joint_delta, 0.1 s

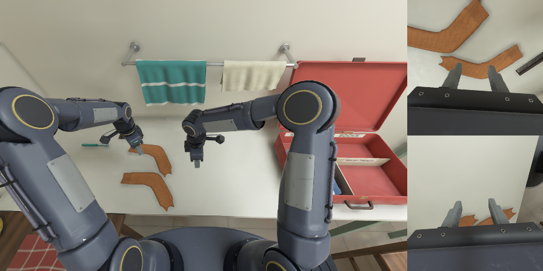R joints -20 48 19 96 -38 55 -32, 432 27 164, 2 0 -100, -100 -4 -2, 51. L joints 6 33 -4 95 -23 50 -43, 493 298 156, 2 1 -100, 74 67 2, 51. Torso joints 547. Base. Head 0 50. Camera 50 1 777, 64 0 -77, 0 -100 0

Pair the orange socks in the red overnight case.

R469572509424487517461498 L511544481444521501552498 B500500500 E499500
